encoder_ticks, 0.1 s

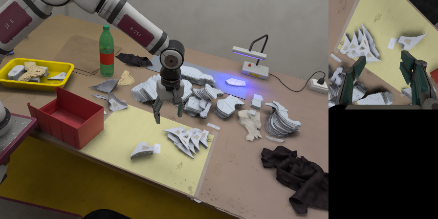R joints 64 42 -17 82 18 53 -112, 480 -594 180, 8 -7 -99, -44 89 -10, 75. Torso joints 372. Camera -215 -628 737, 79 6 -61, 17 -98 12
2772,2523,1859,2981,2256,2656,770,75,372

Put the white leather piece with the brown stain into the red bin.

2788,2601,1885,2894,2264,2648,744,75,372
